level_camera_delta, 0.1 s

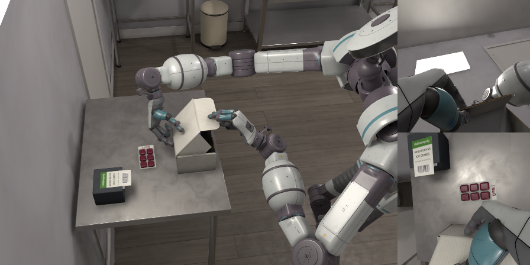R -92 1165 1145, 75 35 -57, -44 90 -4, 43, tips 21 15 153, 21 102 155, 9 55 93. L 59 1081 1149, -93 21 30, 24 97 4, 0, tips 22 -53 152, 25 -72 154, 9 -56 79. Base. Camera 1296, 0 71 71, 100 0 0

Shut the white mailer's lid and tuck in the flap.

R503502500499500500498t500500500i499495500m500500500 L496517500498500511501t500492497i502512497m500500500 B500500500
